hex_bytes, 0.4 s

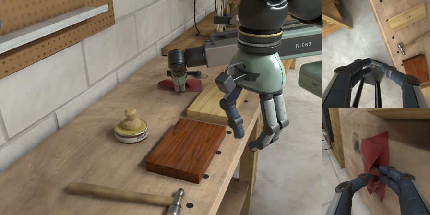R 51 582 1295, 7 70 71, -6 72 -69, 10, tips 0 -14 145, 12 13 146, -12 13 146. L 127 309 470, -2 100 1, -62 -2 78, 21, tips 0 20 145, 12 -18 146, -12 -18 146. Camera 615, -2 47 88, 100 5 0

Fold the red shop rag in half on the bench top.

7F98186E87F480580FCEA800800800800800800800800800800800800800800800D5D800800800800800800800800800
